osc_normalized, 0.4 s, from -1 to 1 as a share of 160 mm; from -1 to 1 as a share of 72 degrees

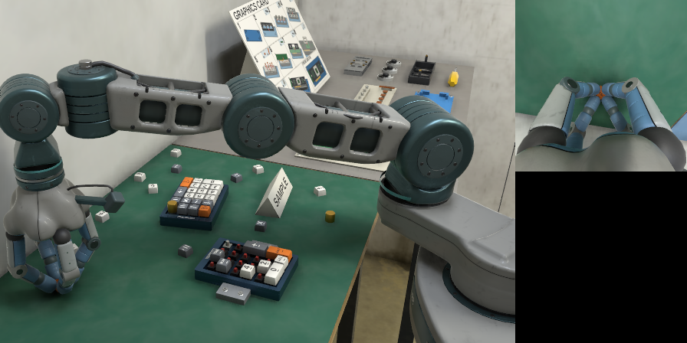R 691 -5 20, 0 0 -100, 78 63 0, 11, tips 0 -16 156, 15 0 156, 0 15 156, -15 0 156. Base. Camera 405 638 530, 0 -89 -46, -100 -1 1

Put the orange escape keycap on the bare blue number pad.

[-0.120, -0.017, 0.212, 0.000, 0.000, -0.264, 1.00, 0.000, 0.000, 0.000, 0.000, 0.000, 0.000, 0.000, 0.000, 0.000, 0.000, 0.000, 0.000, 0.000, 0.000, 0.000]
